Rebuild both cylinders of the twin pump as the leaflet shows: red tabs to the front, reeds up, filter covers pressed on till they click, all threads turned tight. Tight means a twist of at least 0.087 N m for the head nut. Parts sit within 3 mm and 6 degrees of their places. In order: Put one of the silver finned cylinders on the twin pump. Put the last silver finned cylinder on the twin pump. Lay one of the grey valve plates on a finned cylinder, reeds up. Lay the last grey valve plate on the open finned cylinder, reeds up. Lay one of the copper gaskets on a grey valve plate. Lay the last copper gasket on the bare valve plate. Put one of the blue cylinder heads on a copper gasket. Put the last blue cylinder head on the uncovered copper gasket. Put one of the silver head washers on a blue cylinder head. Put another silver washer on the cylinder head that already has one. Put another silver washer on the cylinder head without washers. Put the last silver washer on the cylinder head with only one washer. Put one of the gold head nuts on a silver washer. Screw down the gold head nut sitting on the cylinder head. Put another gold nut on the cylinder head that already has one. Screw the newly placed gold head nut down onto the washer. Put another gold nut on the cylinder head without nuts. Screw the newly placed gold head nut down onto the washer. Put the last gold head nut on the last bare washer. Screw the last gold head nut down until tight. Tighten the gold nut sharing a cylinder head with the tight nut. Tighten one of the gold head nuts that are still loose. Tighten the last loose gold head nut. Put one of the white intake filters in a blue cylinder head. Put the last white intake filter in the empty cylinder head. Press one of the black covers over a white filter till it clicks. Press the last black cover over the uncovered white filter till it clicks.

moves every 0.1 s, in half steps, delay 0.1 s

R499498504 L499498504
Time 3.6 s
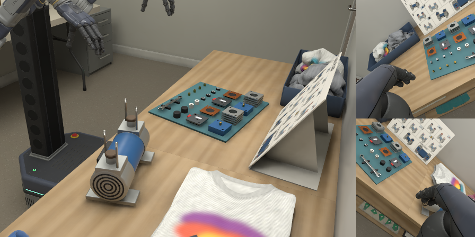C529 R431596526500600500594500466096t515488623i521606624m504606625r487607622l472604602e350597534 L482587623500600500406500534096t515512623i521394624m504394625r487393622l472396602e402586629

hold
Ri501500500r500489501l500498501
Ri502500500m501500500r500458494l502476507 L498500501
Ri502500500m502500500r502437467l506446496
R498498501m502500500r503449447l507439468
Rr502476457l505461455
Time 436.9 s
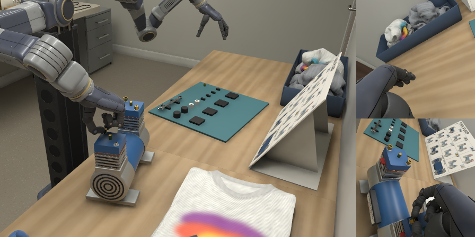C529 R463615430500600500581500559000t515536607i521555609m507545569r490542562l479541556e382571455 L543616645500600500401500516096t515512623i521394624m504394625r487393622l472396602e467619671

Rt505506497i499495497
hold
Rt502499499i498501499
Rt502498499i499504499
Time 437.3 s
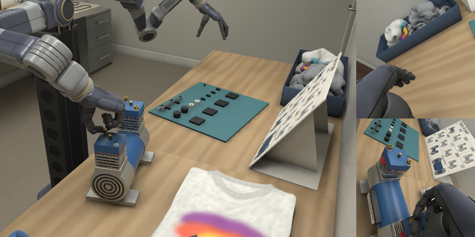C529 R463615430500600500581500559000t517536607i519556609m507545569r490542562l479541556e382571455 L543616645500600500401500516096t515512623i521394624m504394625r487393622l472396602e467619671

Rt501497499i499505499
Rt498498500i502503500
Rt494499500i506500500
Rt491501500i509498500
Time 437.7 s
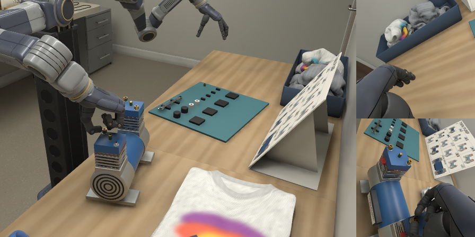C529 R463616430500600500581500559005t517533606i519560608m507545569r490542562l479541556e382572455 L543616645500600500401500516096t515512623i521394624m504394625r487393622l472396602e467619671

Rt491502500i507497500
Rt496503501i503496500
Rt501506500i498494499
Rt505508499i495492498
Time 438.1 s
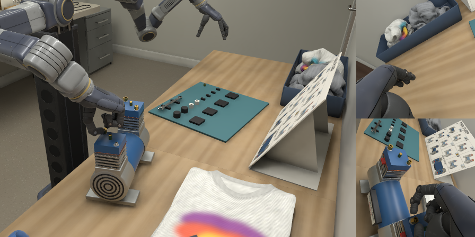C529 R463615430500600500581500559000t509536606i527556608m507545569r490542562l479541556e382571455 L543616645500600500401500516096t515512623i521394624m504394625r487393622l472396602e467619671

Rt506506499
hold
Rt506505497
Ri497495497
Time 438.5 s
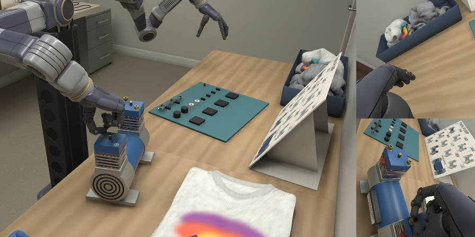C529 R463615430500600500581500559000t512537607i524554609m507545569r490542562l479541556e382571455 L543616645500600500401500516096t515512623i521394624m504394625r487393622l472396602e467619671

Rt506505497
Ri497495497
Rt506506496
Ri498495496
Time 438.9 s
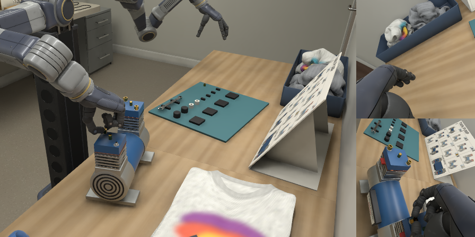C529 R463615430500600500581500559000t515536607i521555609m507545569r490542562l479541556e382571455 L543616645500600500401500516096t515512623i521394624m504394625r487393622l472396602e467619671

Rt505506497i499495497
Rt502499499i498500499
Rt502498499i499503499
Rt502497499i499505499
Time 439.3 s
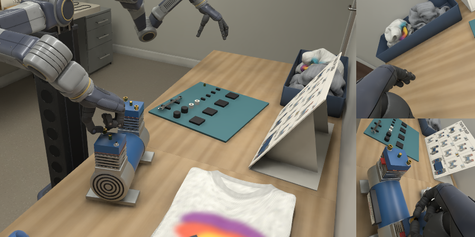C529 R463615430500600500581500559001t518535606i519557608m507545569r490542562l479541556e382571455 L543616645500600500401500516096t515512623i521394624m504394625r487393622l472396602e467619671

Rt500498500i501504500
Rt495499500i504502500
Rt491501500i507498500
Rt490502500i508496500
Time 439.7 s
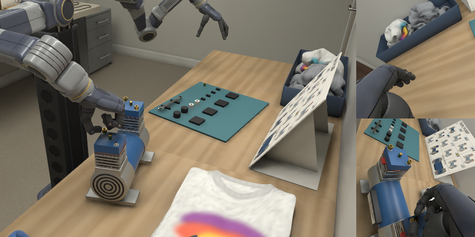C529 R463616430500600500581500559005t516533606i521560608m507545569r490542562l479541556e382572455 L543616645500600500401500516096t515512623i521394624m504394625r487393622l472396602e467619671

Rt494503500i505496500
Rt499504500i500495499
Rt504507499i496493498
Rt505507499i495492498
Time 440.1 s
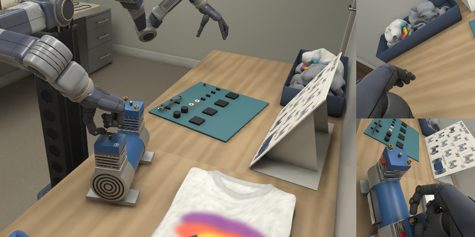C529 R463615430500600500581500559000t509537606i526554607m507545569r490542562l479541556e382571455 L543616645500600500401500516096t515512623i521394624m504394625r487393622l472396602e467619671

Rt506505499i497495499
hold
Rt506505497i497496497
Rt506505497
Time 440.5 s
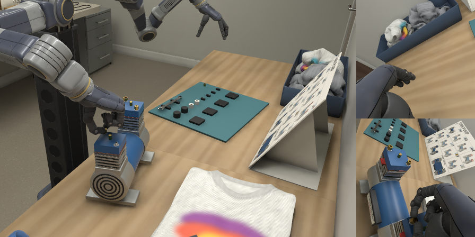C529 R463615430500600500581500559000t511536607i525554609m507545569r490542562l479541556e382571455 L543616645500600500401500516096t515512623i521394624m504394625r487393622l472396602e467619671

Rt506505496i497496496
Rt506505496i497495496
Ri497495497
Rt504506497
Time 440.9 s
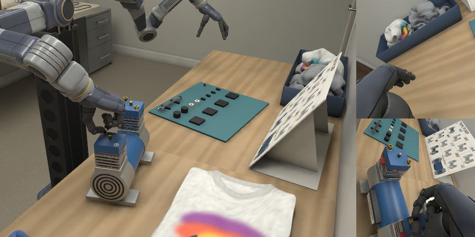C529 R463615430500600500581500559000t516536606i520556608m507545569r490542562l479541556e382571455 L543616645500600500401500516096t515512623i521394624m504394625r487393622l472396602e467619671

Rt504506497i500495497
Rt502504498i501496497
Rt502501499i500501499
Rt501498500i499505500
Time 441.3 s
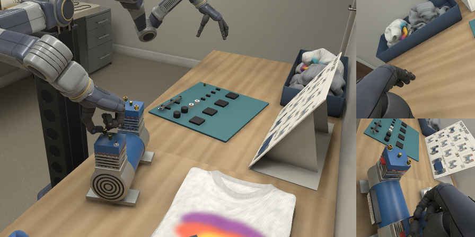C529 R463615430500600500581500559000t518535606i519556608m507545569r490542562l479541556e382571455 L543616645500600500401500516096t515512623i521394624m504394625r487393622l472396602e467619671

Rt501497500
Ri500503500
hold
Rt499500500
Rt500501500
Rt500499500i500501500m500499502r500500501
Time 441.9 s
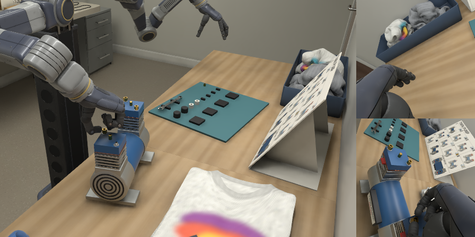C529 R463615430500600500581500559005t518533606i518560608m507545569r490542562l479541556e382571455 L543616645500600500401500516096t515512623i521394624m504394625r487393622l472396602e467619671

Rt499499501i499502500m499499505r500498503l500500502
Rr500498503
Rt499505501i500495500r500499503l500498503
Rt500505500i501495500m500500501
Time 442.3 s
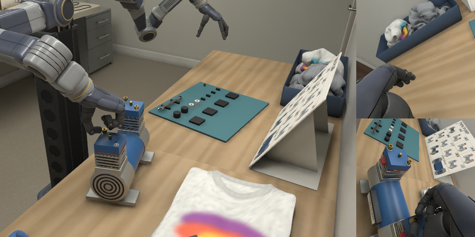C529 R463615430500600500581500559005t517533607i518562608m506543574r490540565l479540558e382571455 L543616645500600500401500516096t515512623i521394624m504394625r487393622l472396602e467619671

Ri501495500
Rt500498500i501495500
Rt500498499i500499499
Rt500501498i500498498m500500499r500500499
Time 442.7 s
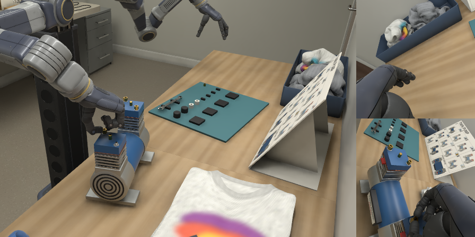C529 R463615430500600500581500559002t517534607i519556609m506543574r490540566l479539559e382571455 L543616645500600500401500516096t515512623i521394624m504394625r487393622l472396602e467619671

Rt501504497i501496497m500500497r500500497l500500497
Rt501505498l501500497
Ri501495498m500500497r500500497
Rm500500497r500500497l501501497
